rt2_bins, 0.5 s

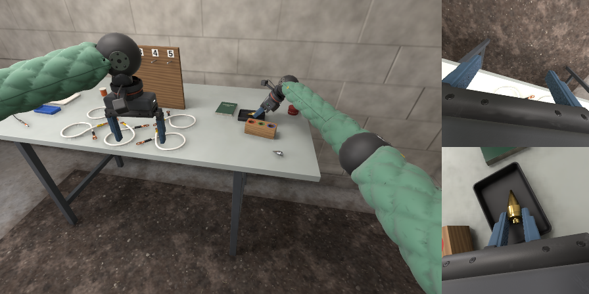R 1141 -89 26, 22 56 -80, 93 -37 0, 23. L 625 263 218, 0 0 -100, 0 100 0, 110. Camera 152 10 555, 80 6 -60, 8 -100 0

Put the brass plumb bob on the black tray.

0 128 128 127 128 128 128 255 128 128 128 128 128 128 0
